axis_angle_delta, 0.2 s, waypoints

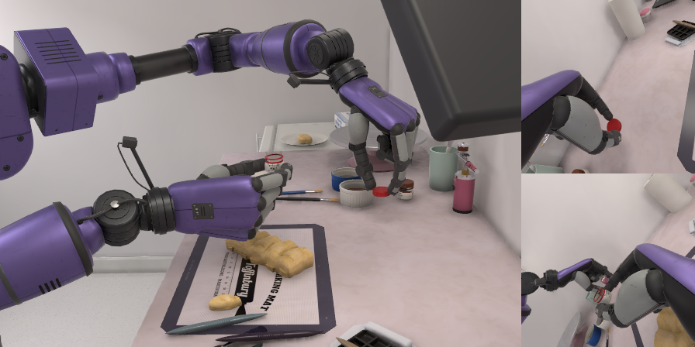R 623 580 177, -26 97 3, 97 26 -3, 16, tips 26 54 217, 26 113 219, 11 79 109, -17 75 98, -39 73 89. L 747 804 109, 4 1 -100, -100 -6 -4, 17, tips 26 -52 218, 27 -111 220, 12 -78 112, -18 -73 100, -38 -72 91. Camera 1373 -77 506, -73 61 -32, 65 75 -6

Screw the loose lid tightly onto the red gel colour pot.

right position: 0.0 -0.1 0.0; rotation: -0.48 0.04 -0.87 0.2; gripper: 0.1; thumb: 0.2 3.2 -1.1; index: 0.5 -3.1 -1.0; middle: 0.0 0.0 0.0; ring: 0.0 0.0 0.0; little: 0.1 -0.1 0.0
left position: -2.0 -3.1 3.8; rotation: -0.14 0.56 0.81 2.5; gripper: 0.2; thumb: 0.1 -0.6 -0.1; index: 0.0 0.5 -0.1; middle: 0.0 0.0 0.0; ring: 0.0 0.0 0.0; little: 0.1 0.0 0.0
